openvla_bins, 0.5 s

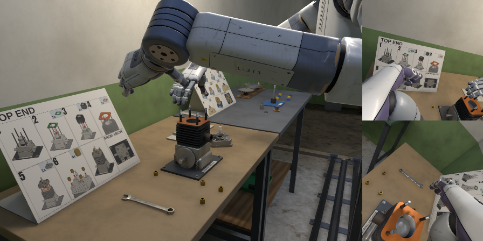R 46 -63 1011, -3 95 31, -52 25 -82, 96, tips 17 -36 107, 21 129 108, 4 130 109, -13 129 106, -30 124 85. L -49 -85 634, 30 32 90, 93 10 -35, 96, tips 15 12 123, 21 -106 124, 4 -106 125, -13 -107 122, -28 -104 102. Base. Camera 469, 0 -96 -29

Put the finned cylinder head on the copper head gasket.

134 119 136 109 151 125 255 128 128 128 128 128 128 128 128 128 128 128 128 128 129 127 128 128 128 128 128 128 255 128 128 128 128 128 128 128 128 128 128 128 128 128 128 128 128 128 128
